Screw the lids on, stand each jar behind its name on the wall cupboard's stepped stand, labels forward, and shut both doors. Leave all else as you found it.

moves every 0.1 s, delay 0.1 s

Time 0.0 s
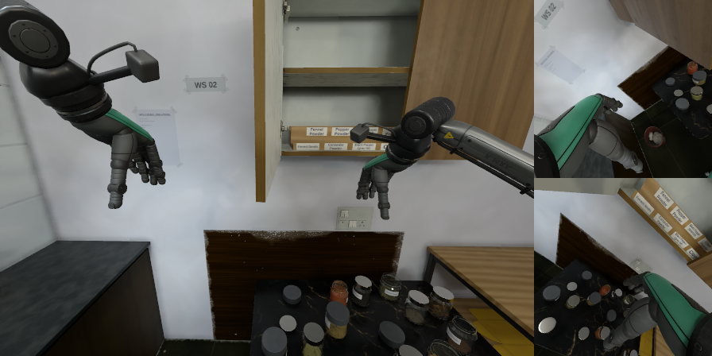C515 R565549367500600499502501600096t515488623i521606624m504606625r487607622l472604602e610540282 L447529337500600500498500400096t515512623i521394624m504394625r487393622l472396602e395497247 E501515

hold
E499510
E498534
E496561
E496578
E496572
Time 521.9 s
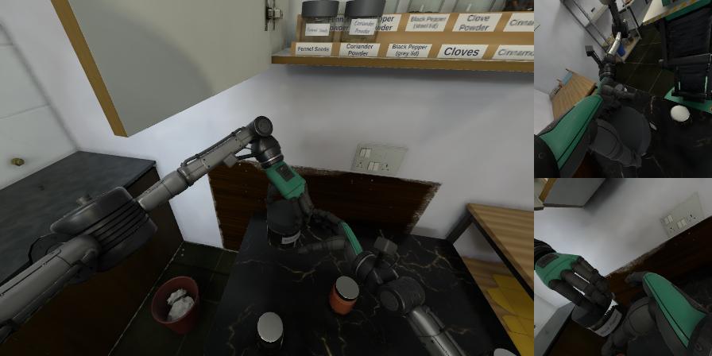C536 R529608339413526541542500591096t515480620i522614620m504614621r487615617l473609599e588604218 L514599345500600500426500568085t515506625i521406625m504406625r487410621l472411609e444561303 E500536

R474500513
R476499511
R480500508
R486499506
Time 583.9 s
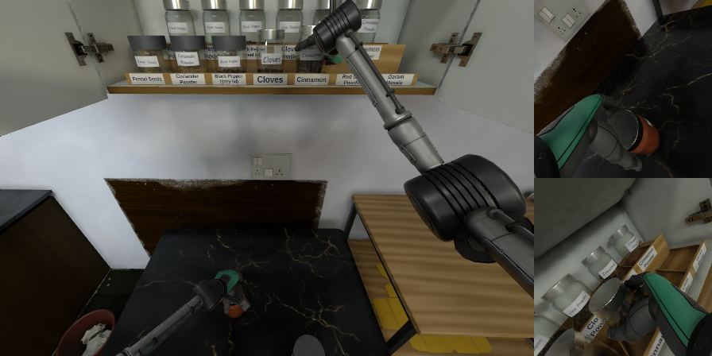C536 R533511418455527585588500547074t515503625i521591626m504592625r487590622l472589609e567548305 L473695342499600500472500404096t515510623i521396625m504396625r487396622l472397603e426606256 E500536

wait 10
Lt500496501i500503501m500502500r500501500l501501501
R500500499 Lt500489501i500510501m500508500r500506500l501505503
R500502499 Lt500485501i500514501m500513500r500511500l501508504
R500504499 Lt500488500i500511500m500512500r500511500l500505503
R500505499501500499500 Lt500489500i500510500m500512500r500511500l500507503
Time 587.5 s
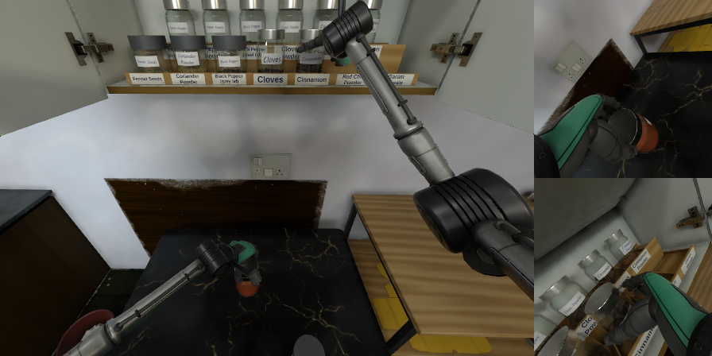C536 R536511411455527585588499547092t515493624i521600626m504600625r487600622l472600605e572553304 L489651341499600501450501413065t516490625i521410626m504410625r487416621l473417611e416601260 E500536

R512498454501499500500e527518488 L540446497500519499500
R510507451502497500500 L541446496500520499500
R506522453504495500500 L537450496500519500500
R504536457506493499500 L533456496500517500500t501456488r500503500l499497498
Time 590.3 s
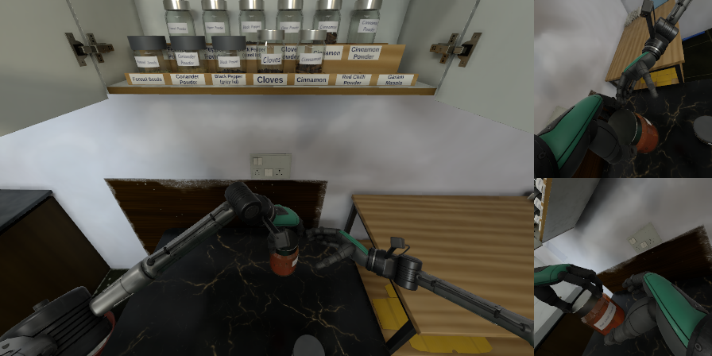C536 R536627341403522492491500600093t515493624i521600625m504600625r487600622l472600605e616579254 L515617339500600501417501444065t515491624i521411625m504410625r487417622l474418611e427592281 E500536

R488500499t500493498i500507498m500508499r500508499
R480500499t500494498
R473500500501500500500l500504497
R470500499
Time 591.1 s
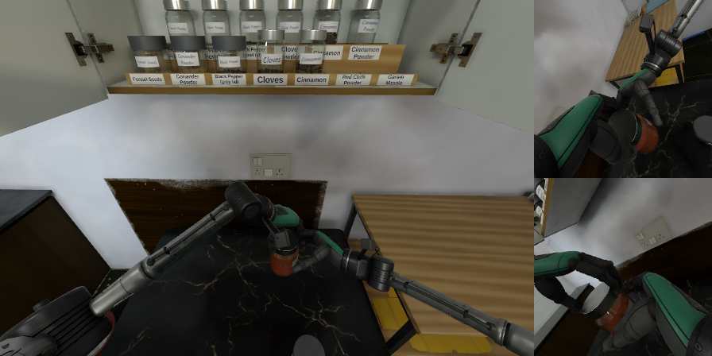C536 R518627341403522492491500600096t515486622i521604625m504608624r487608621l473605602e611584257 L515617339500600501417501444065t515491624i521411625m504410625r487417622l474418611e427592281 E500536

R489500499l499501499 Lt503459490m501515498l499496498
R494499499
R498499499
Rl500503498
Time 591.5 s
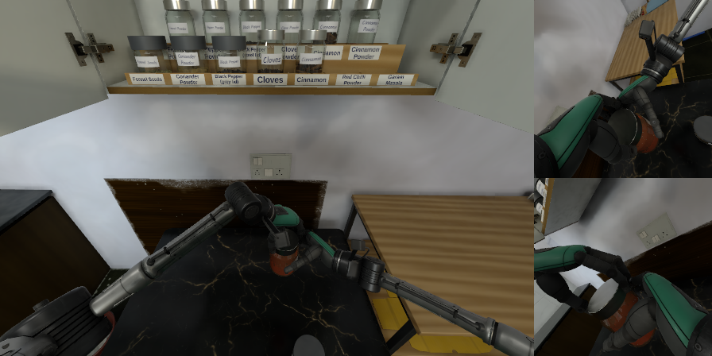C536 R514627340403522492491500600096t515486622i521604625m504608624r487608621l472604603e609586258 L515617339500600501417501444065t515491624i521411625m504410625r487417622l473418611e427592281 E500536

hold
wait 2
Rt500505502i500495501m500494501r500494501l499495503
Rt500511502i500490500m500489501r500488501l500490505
Rt500511502i500491500m500489501r500488500l500490505
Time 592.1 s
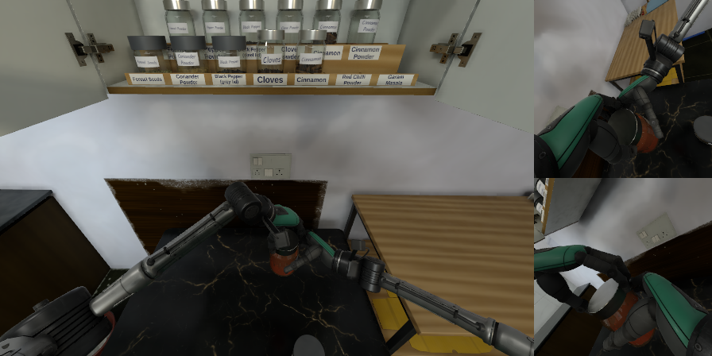C536 R514627340403522492491500600096t515488623i521599626m504605625r487605621l472602604e609586258 L515617339500600501417501444065t515491624i521411625m504410625r487417622l473417611e427592281 E500536

Rt500510500i500494498m500488500r500488500l500490504
Rt500511500i500492499m500488500r500488500
Rt500499500i500496500m500489500r500495500
Rt500517501i500492501m500499500r500498500
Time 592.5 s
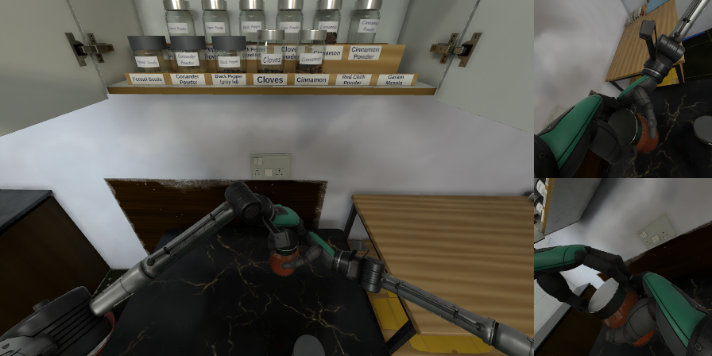C536 R514627340403522492492500600077t515499624i521590625m504590625r487589622l472589609e609586258 L515617339500600501417501444065t515491624i521411625m504410625r487417622l473417611e427592281 E500536

Rt501537498i499484500m500497499r501497500 Lr501502500l499497498
Rt503552493i499477499m500492499r501494500
Rt503548493i499475498m500489499
Rt503548491i499473497m500487498r500492500l500498500 Lr500504499l499497498
hold
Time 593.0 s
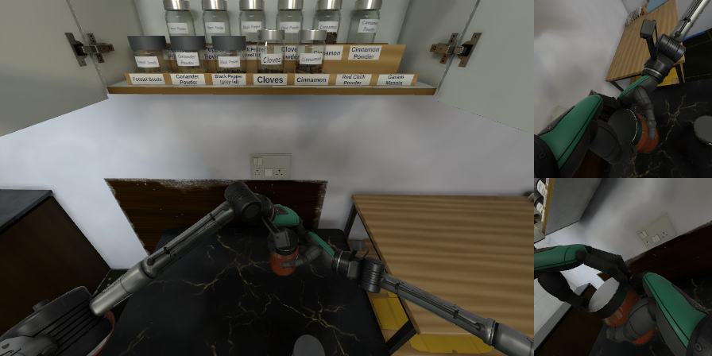C536 R514627340403522492491499600074t515502625i521590625m504591625r487589622l472588609e609586258 L515617339500600501417501444065t515491624i521411625m504410625r487416622l473418611e427592281 E500536

Ri500472497m501487499
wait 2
Lt501478498i499513500m501508500r500501500l500498499
Lt499500500i500501500m500501500r500500501l500499500
Lt500501500i500499500m500499500r500499500
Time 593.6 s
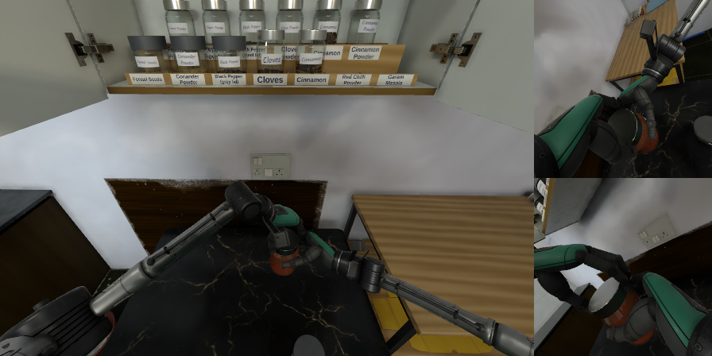C536 R514627340403523492491499600073t515502625i522590625m504591625r487589622l472587609e609586258 L515617339500600501417501444065t515491625i521411625m504410625r487416621l474418611e427592281 E500536

Lt500501500i500499500m500499500r500498500l499497499
Lt500501500i500498500m500498500r500498499l500497499
L500498499t500502500i500498500m500498500r500497500l500496499
L500494499t500509499i500492500m500492500r500492500l500491498
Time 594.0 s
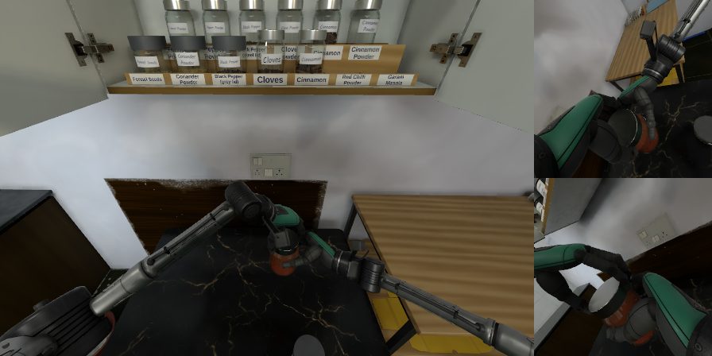C536 R514627340403523492492499600073t515502625i522590625m504591625r487589622l472587609e609586258 L515617339500600501417501444071t515494625i522408625m504407626r487414622l474418611e427592281 E500536

L500488498t500514499i500487499m500485499r501488500l498483494
R500499500500500500500 L500479494500501500500t501515499i500485496m500484497r501484500l498481491
R500498500 L501472487501503500500t501515497i500486493m500485494r500486498l498480489
R502493501500503500500 L503468476502506499500t500512495i499490493m500488493r500486496l500486491
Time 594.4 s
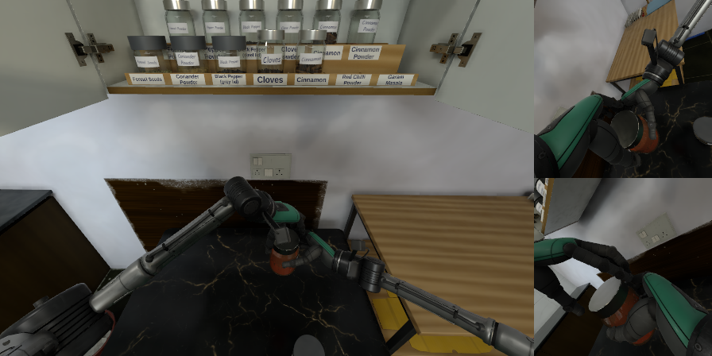C536 R514627340403523492492500600073t515502625i521590625m504591625r487590622l472587609e609586258 L515612338500600501417501444096t515508624i522393624m504392624r488400622l473402606e427591282 E500536

R506485504500506499500 L504469464502509499500i500492494m500494496l500491494
R510474508500511499500 L504477453502513499500i500498497m500499499l500496497
R514462512500515500500 L506489446501515500500t501501500i500501501m500503502l499498499
R517452514500519500500 L507507445500516501500t501500500i500503503m500504503
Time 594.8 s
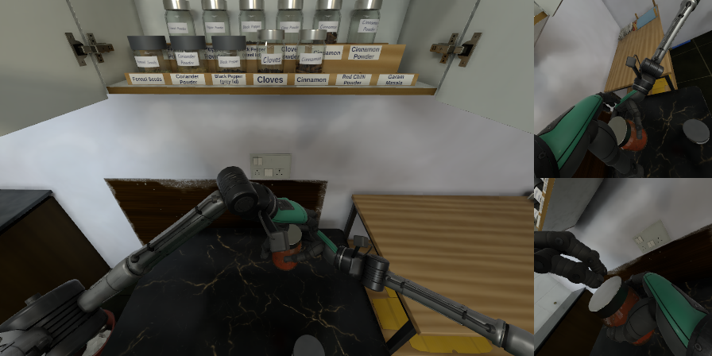C536 R516622343403524500500500600073t515502625i521590625m504591625r487590622l472587609e612584255 L517600324502600505411504455096t515519619i521385618m504382618r487387618l473389598e424590282 E500536

R520446517500521500500 L508523450499516501500i500502502
R520444518500522500500e509493490 L510539460498515501500t499500500m500502501
R520443518500521500500e507492497 L511549470497513502500
R521442517501521500500e506490503 L512557480497512502500
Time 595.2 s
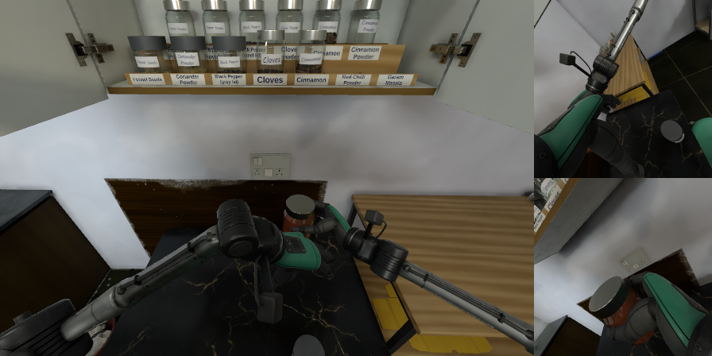C536 R524601351407524528529500596073t515503625i521590625m504591625r487590622l472587609e616581250 L520608304502600504403503476096t515519619i521387620m504386621r488387618l472390598e421594276 E500536

R522442517501521501500e504490507 L513561488497510501500
R523442516501520501500 L514563494497508500500
R522442514500519500500 L513563497498507500500
R523443513500518500500 L512564499499506500500
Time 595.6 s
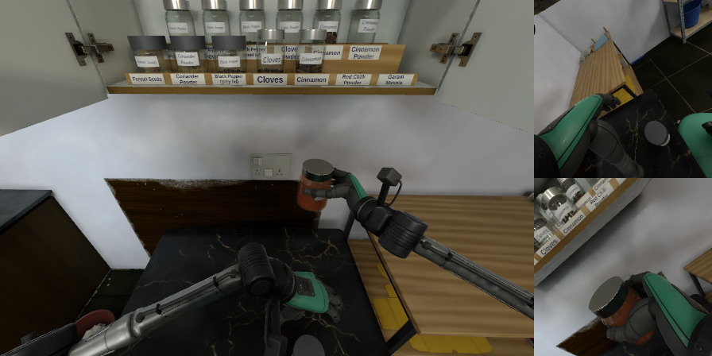C536 R534578359419524554556500583073t515503625i521590625m504591625r487590622l472587609e618576252 L525633298500600499400500490096t515519619i521387620m504386621r488387618l472390598e423599270 E500536

R524443513501517500500e497492521 L511564501500505500500
R525443512501517500500e496490524 L511564502500504500500
R526442511501516500500e494489526 L510563502500503499500
R526443511500515501500e493488527 L509557502501502499500
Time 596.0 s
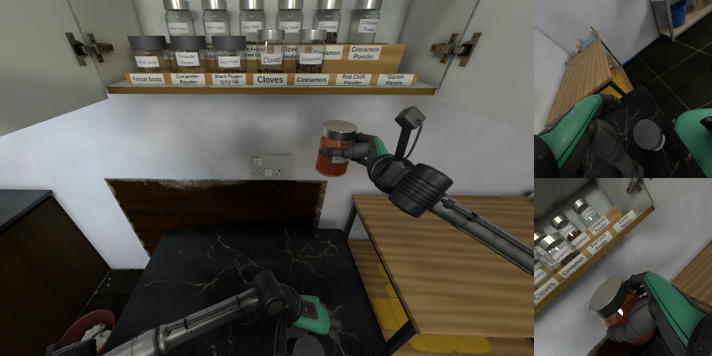C536 R545555365436524572575500567073t515503625i521590625m504591625r487590622l472587609e617573261 L530659298499600498400499499096t515519619i521387620m504386621r488386618l472390598e430603267 E500536

R527444511500514501500e491486528 L507549501502502499500
R527443511500513500500e490484528 L506534501
R528444511501513500500e489481528 L503522501
R527445514501512500500e488479528 L502510501
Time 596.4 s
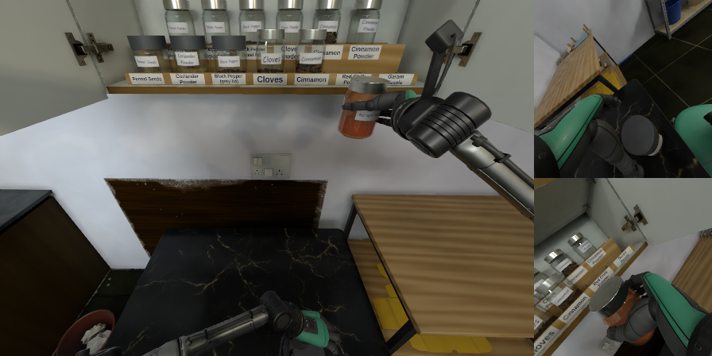C536 R557532370451524584586500550073t515503625i521590625m504591625r487590622l472587609e613567272 L533680298499600499400499502096t515519619i521387620m504386621r488386618l472390598e438605266 E500536

R526449518500511500500t502547491r501492500e486478528
R522454524500509500500e484478527
R518463529500507500500e482479525
R512474531501505500500e483485520
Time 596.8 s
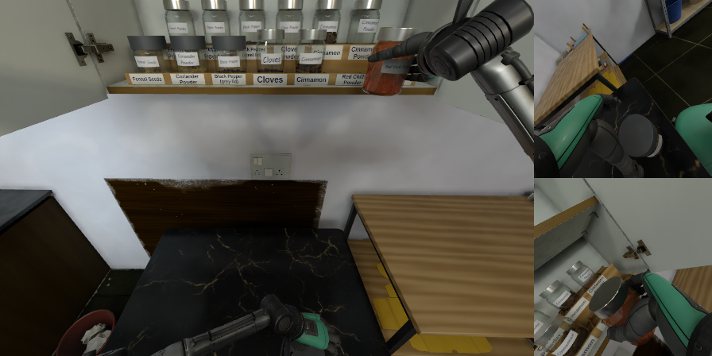C536 R568511378465524590593500536073t515503624i521590625m504591625r487590622l472587609e608558284 L534682298500600499400500502096t515519619i521387620m504386621r488386618l472390598e440605266 E500536

R507484529e485487516
R503492523 L500500500500501500500
R501496515
R500498507
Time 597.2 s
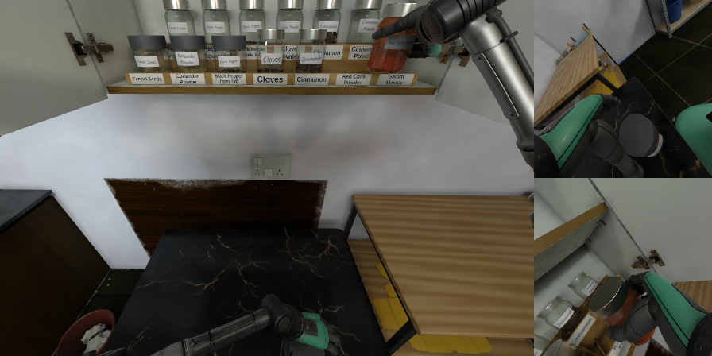C536 R572503390469524592595500532073t515503624i521590625m504591625r487590622l472587609e602552290 L534682298500600499400500502096t515519619i521387620m504386621r488386618l472390598e440605266 E500536

hold
hold
hold
R497500504500500499500 L500504500
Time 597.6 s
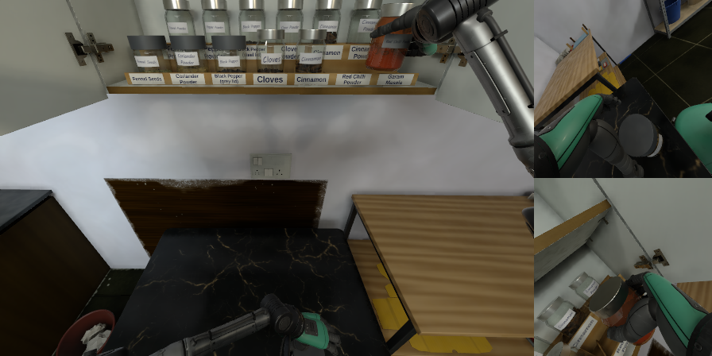C536 R572503392469524592595500532073t515503624i521590625m504591625r487590622l472587609e601552291 L534682298500600499400500502096t515519619i521387620m504386621r488386618l472390598e440605266 E500536

R494500510 L501510500
R489500519500500499500 L502519500
R486500527500500499500 L502525501
R485500533 L502526501
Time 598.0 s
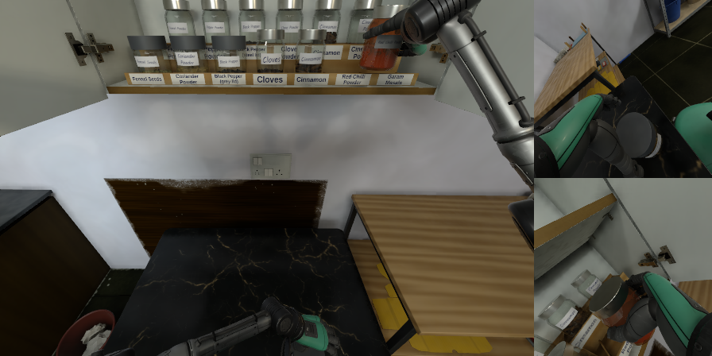C536 R569503398469524592595498532073t515503624i521590625m504591625r487590622l472587609e597551294 L535688299500600499400500503096t515519619i521387620m504386621r488386618l472390598e442605266 E500536

R486500535500500499500 L500522500
R487500535e476486513 L500516499
R488500533e476484512 L500509499
R491503526
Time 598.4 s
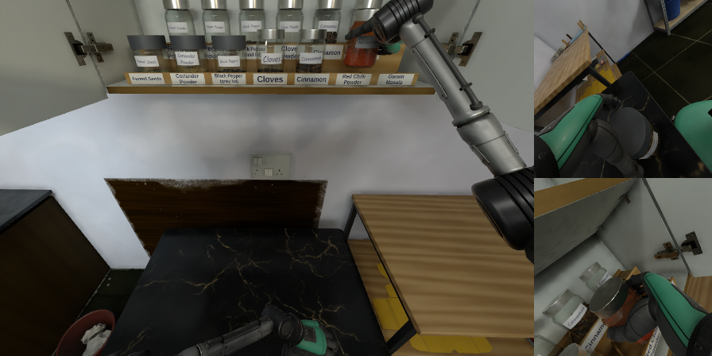C536 R563504412469525592595498533073t515503624i521590625m504591625r487590622l472587609e587546300 L535696299500600499400500503096t515519619i521387620m504386621r488386618l472390598e449606265 E500536

R493507518 L500500500
R497512509
R499513503
R501512499
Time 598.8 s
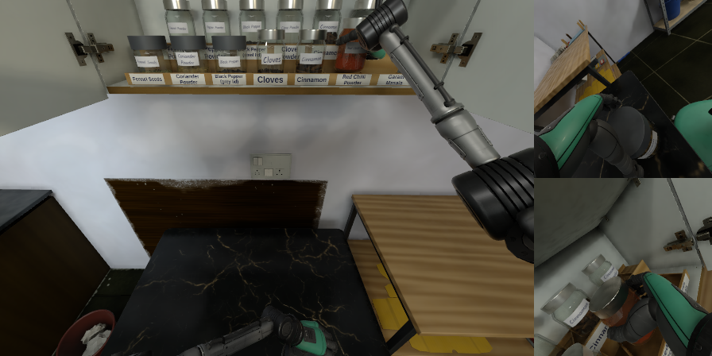C536 R561508419469525592595498533073t515503624i521590625m504591625r487590622l472587609e581544302 L535697299500600499400500503096t515519619i521387620m504386621r488386618l472390598e450606265 E500536

R501508498
hold
R499500499
hold
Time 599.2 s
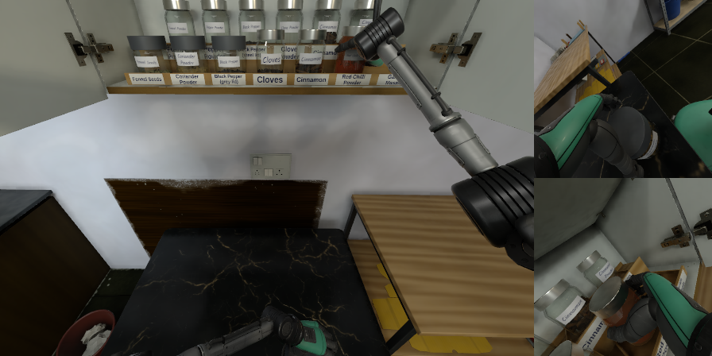C536 R561511419469525592595498532073t515503624i521590625m504591625r487590622l472587609e582547302 L535697299500600499400500503096t515519619i521387620m504386621r488386618l472390598e450606265 E500536

hold
Lt500496502i500505503m500503502r500503502l500507505
R500501499t504547491i499472497 Lt500490504i500510505m500509504r500509504l500511507
R500503499 Lt500487504i500515504m500512503r500513503l500512507
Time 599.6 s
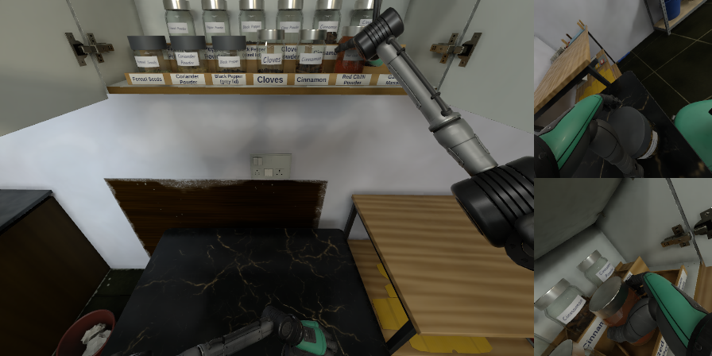C536 R561512419469525592595498532073t515503624i521590625m504591625r487590622l472587609e582547302 L535697299500600499400500503096t515517621i521389622m504388623r488388619l472394601e450606265 E500536

R499504500 Lt500490503i500514502m500512502r500512502l500509505
R499503500 Li500509500m500511500r500511500l500509504
R499504499 Lt500509497i500505500m500512500r500512500l500503501
R500504499 Lt500500499i500505501m500501500r500505500
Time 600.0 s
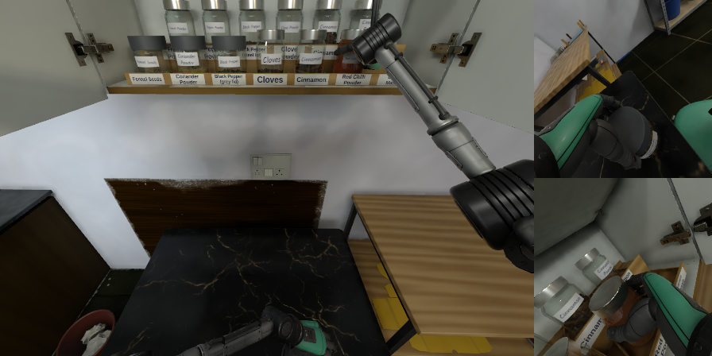C536 R561514420469525592595498532073t516503624i521590625m504591625r487590622l472587609e582548302 L535697299500600499400500502089t515508624i521404625m504403625r488405622l472407608e450606265 E500536

R500498499 Lt501478503i500512502m500501501
Lt501459502i499521501m500507501
Lt502458500i499524500m500510500
Lt502458500i499533497m500518498r500501500l499497499
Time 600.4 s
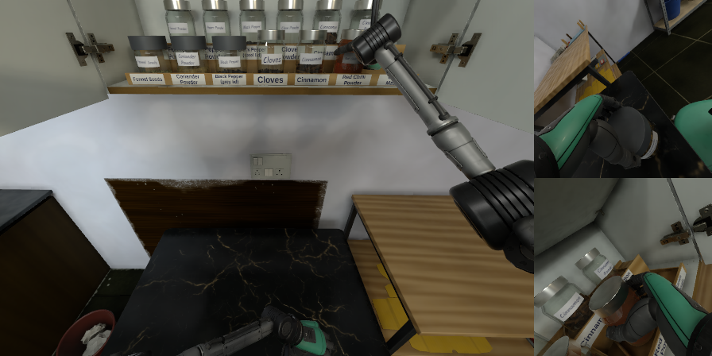C536 R561514420469525592595497532073t517503624i521591625m504591625r487589622l472587609e582548302 L535697299500600500400500502084t515505624i521406626m504405626r488408622l473410609e450606265 E500536

Rt501546491 Lt502454500i499534496r500506500l500502500
Lr500507500l500504500
R500499499t500533496i499480499m500490499r500495500 L500499500t502452499r500507500
Rt500510500i500494500m500497500r500498500 L499494500
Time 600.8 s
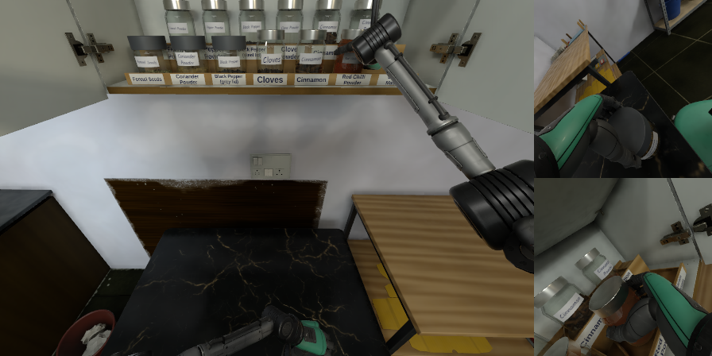C536 R561513420469525592595498532073t516503624i521591625m504591625r487589622l472587609e582548302 L535697299499600499400499502085t515507624i521408625m503407625r487411622l474415610e450606265 E500536

R500499498t501500500i500501500m500501500r500501500l500501500 L499486500
Rt501499500i500502500m500502500r500502500 L499473502500498500500
Rt501499500i500502500m500502500r500502500l500502500 L498462506500496500500
Rt500499500i500502500m500502500r500503500l501501500 L494451512500492500500
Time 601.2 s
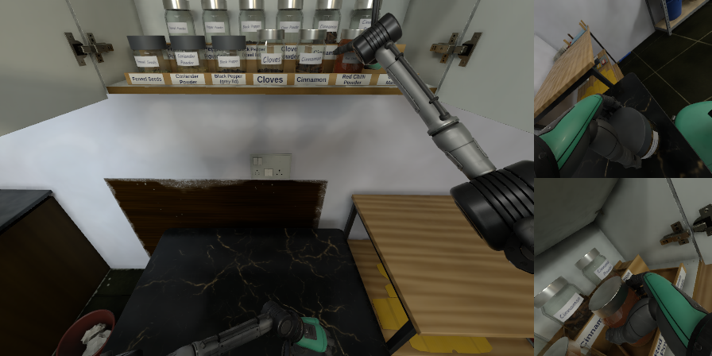C536 R561513419469525592595498532079t517499624i521593625m504593625r487591622l472588609e582548302 L535690299499600499400499501085t515507624i521408625m503407625r487412622l474417611e446606265 E500536

R501499498t500495500i500505500m500506500r500506500l500506498 L490446517500487500500
R502499495t499492500i500507500m500508500r500508500l500511495 L486444524500481500500
R503498490t499495500i500505500m500505500 L483446530500476500500
R506496482t499499500 L480449534500472500500
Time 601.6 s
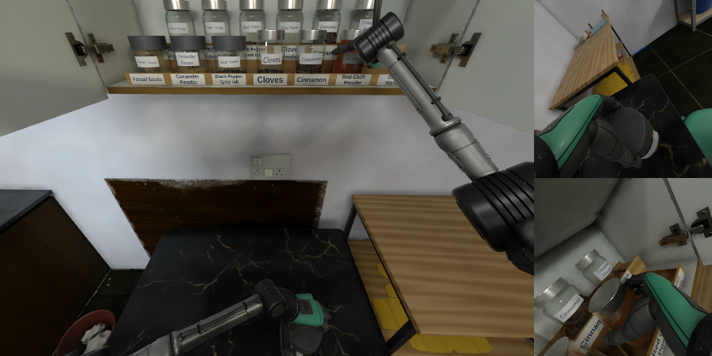C536 R562513418469524592595497532093t516492624i521600625m504600625r487599622l473597606e583549301 L530668308500600500402500479085t515507624i521408625m503407625r487412622l474417611e435605266 E500536

R508494475l500501500 L478453534500469500500
R509492466l500499501 L478456533500467500500t501451500m502515499
R509493459l499500500e526509485 L479460531500467500500
R507498454499498500500e531510480 L479464529500466501500
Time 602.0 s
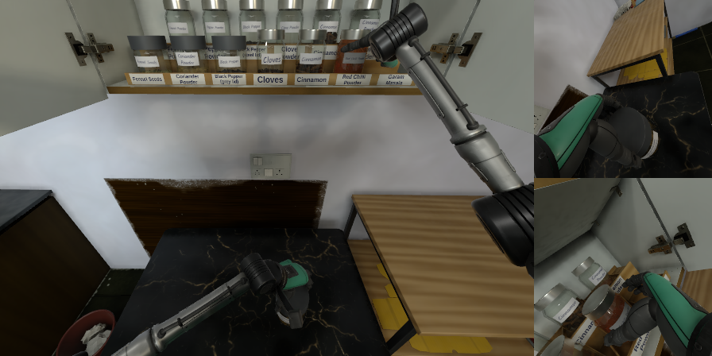C536 R565510406469524592595498532093t516493624i521601625m504600625r487600622l472600605e589552298 L521649322501600499421500439085t515507624i521408625m504406625r487412622l474417611e429604263 E500536

R504507453499495501500 L480467527500466501500
R501521457498492501500l500502499 L482471524500466501500
R498534462498489501500 L483474522500466501500
R495547470498486501500 L483476520500466501500e516499508
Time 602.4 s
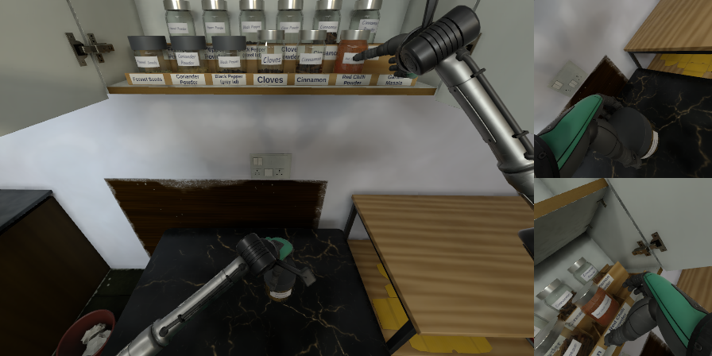C536 R566516388462525589592499539093t515493624i521601625m504600625r487600622l472598606e602558289 L513637333501600499459500409085t515508624i521408625m504406626r487412622l474417611e433606262 E500536

R493556477498484502500 L484477519501466500500e508492519
R492560483498483501500e528516453 L485479518501466501500e509490523
R491561485498484501500e524511455 L485481516500466501500t501452500e517493518
R490562486499485500500e519508459 L485482514499466500500e524496512
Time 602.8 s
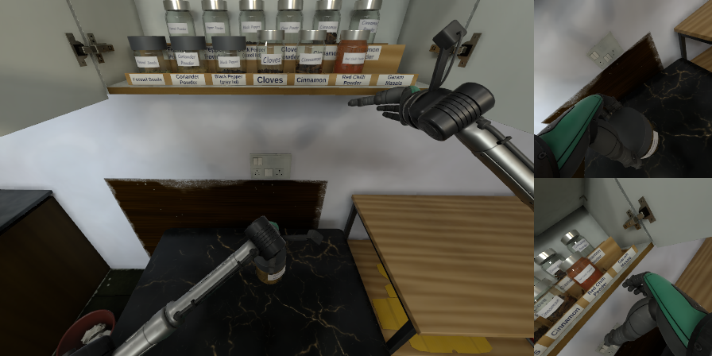C536 R562539379443527578581502558093t515493624i521601625m504600625r487600622l473599605e614568271 L505628341501600500507500400085t515508624i522408625m504406626r487412622l474416611e438604268 E500536

R490562486500486500500e514507463 L486483512500467500500e526495511
R489561485500487500500e510506468 L488486510500470501500
R488560484500487500500 L490488508500475501500
R486559482500488500500 L493491505499482501500
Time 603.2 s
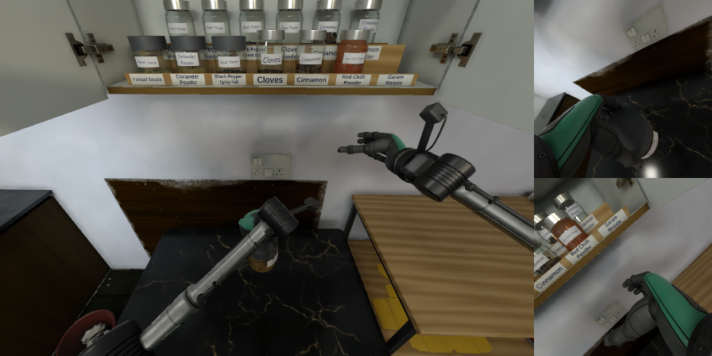C536 R557564372429526566568502573093t515493624i521601625m504600625r487600622l473599605e620571255 L500622346501600501550500413085t515508624i522408625m504406626r487412622l474416611e447602273 E500536

R484558480501489500500 L496494503499489501500
R481556478501490500500 L498497501500495500500
R479554475501490500500
R476551473501491500500 L500498499500500500500
